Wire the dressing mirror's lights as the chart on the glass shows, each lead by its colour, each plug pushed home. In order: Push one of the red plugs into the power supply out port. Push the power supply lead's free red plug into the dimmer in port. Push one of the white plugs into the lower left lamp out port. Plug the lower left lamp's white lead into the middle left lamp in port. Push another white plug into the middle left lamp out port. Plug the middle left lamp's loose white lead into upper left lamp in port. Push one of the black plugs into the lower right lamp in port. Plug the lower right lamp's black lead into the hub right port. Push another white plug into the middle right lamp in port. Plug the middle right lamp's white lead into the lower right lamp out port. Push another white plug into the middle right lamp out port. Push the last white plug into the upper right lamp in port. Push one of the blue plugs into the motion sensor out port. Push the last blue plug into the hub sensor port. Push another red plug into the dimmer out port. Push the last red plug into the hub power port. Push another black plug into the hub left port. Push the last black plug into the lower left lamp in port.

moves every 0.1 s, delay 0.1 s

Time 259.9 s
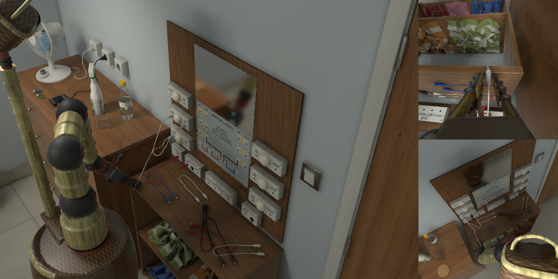C537 R407870655558575532442511581022e374725588

R500498499500500500478
hold
hold
hold
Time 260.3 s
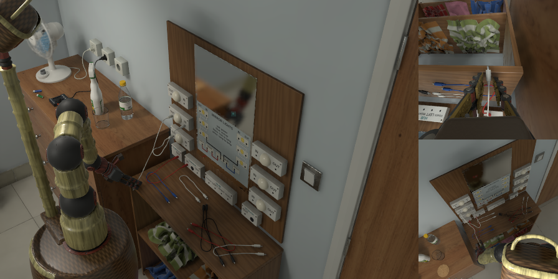C537 R407870655558575532442511581022e374724588

hold
hold
hold
hold
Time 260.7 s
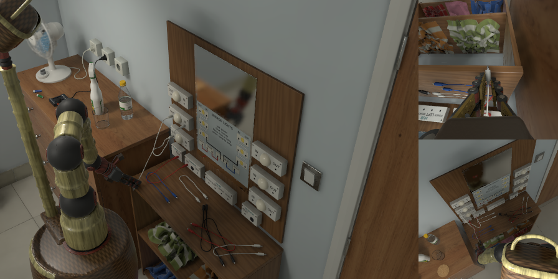C537 R407870655558575532442511581011e374724588

hold
hold
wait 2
R498488499e501494494
R496475498e500486486
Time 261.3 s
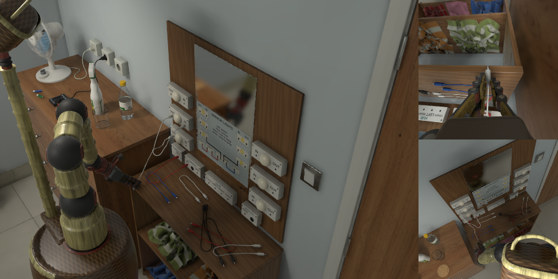C537 R407870655558575532442511581010e374724588

R491461497
R485452496
R481446496
R480443496
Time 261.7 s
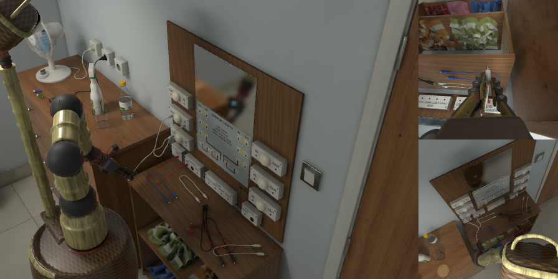C537 R402853654557575533441510580010e373714579

R483441497
R487440496
R492440496501502502500
R496441497505505504500
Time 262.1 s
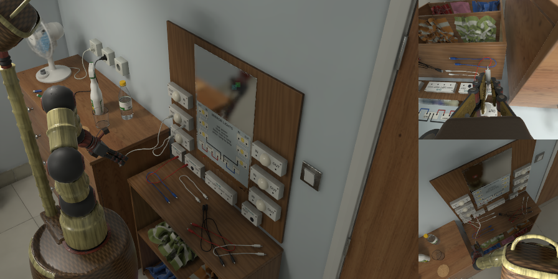C537 R395828653557575533441509580010e373698566

R500446498510509508500
R502452498515514512500
R504457498519517516500e512492458
R505462499520519518500e511496458
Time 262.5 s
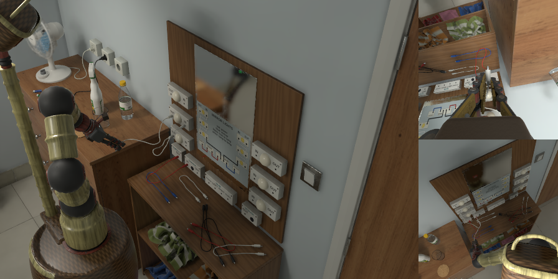C537 R395806652551577538455486588010e378689549

R506467499521520521500e509500461
R506469500521521522500
R508472499520522524500
R509473499518522525500
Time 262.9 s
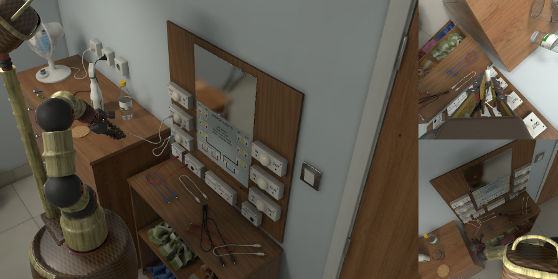C537 R398793652540578549492450586010e382688530

R510474500517521526500
R511475500517521526500
R513478499515522527500
R514478499514521528500
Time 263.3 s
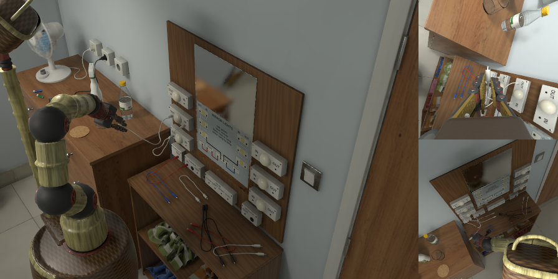C537 R403782652524577559547437562010e379687516

R514481500512519528500
R514483501510518527500
R515484501509518527500
R517485501508519529500
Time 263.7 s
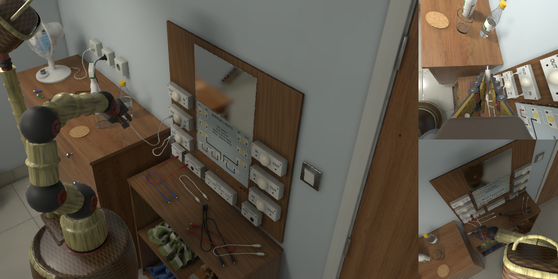C537 R409775653512574566580453538010e376685514

R518485501508519531500
R520486502507519533500
R521488503506519534500
R522490504504518534500
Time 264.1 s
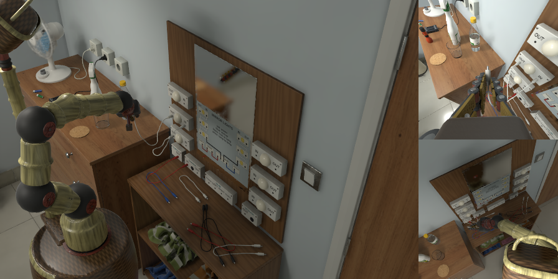C537 R417770654498569572599494509010e372687517

R523492504502517534500
R524493504501517534500
R525494505500516534500
R526496505499515534500
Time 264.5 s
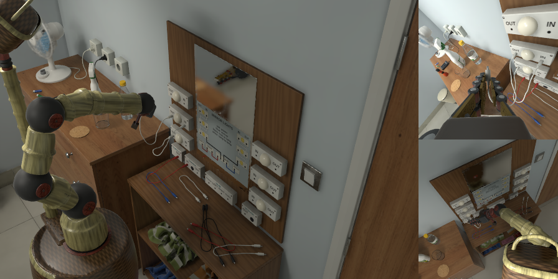C537 R427768656483562577589544484010e375686528

R529498507498513534500
R532500508497512532500
R535502510496510529500
R537503511496509524500
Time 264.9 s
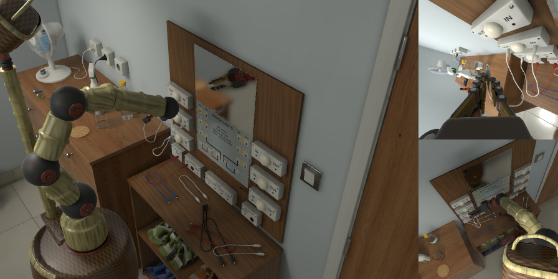C537 R440767660469553579553578468010e389685542

R536504512497506517500
R533503512499503509500
R526503511500502503500
R519501509
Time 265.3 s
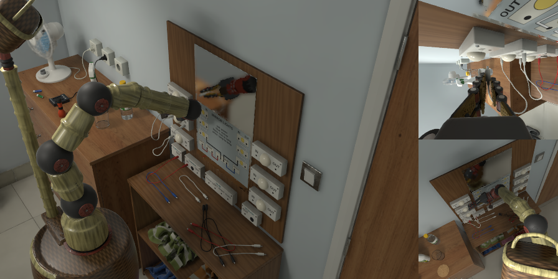C537 R456769666463549579532586461010e405688554

R511499505
Re505510503
R501498498
hold
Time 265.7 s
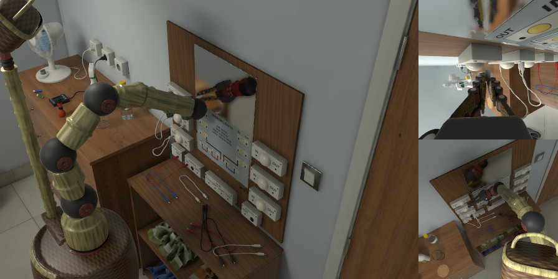C537 R460770668464549580532586461010e410690556

hold
hold
R501499499
R503499500
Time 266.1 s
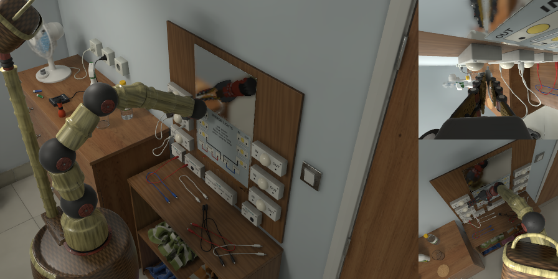C537 R460770668464549580532586461010e410690556

R504499500
R503499500
R502498500
R502498500
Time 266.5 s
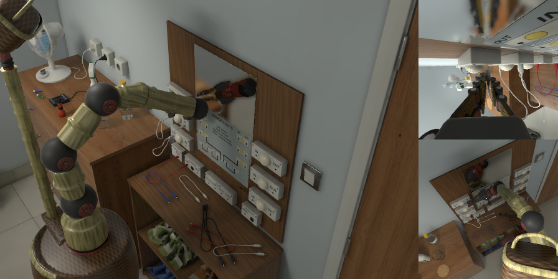C537 R462770669464549580532586461010e411691557

R503498501
R504498502
R505499502
R505499502
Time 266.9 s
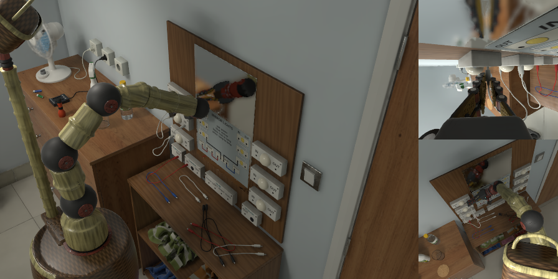C537 R463770670464549579532586461010e413692558

hold
hold
hold
R503499501
R504499501
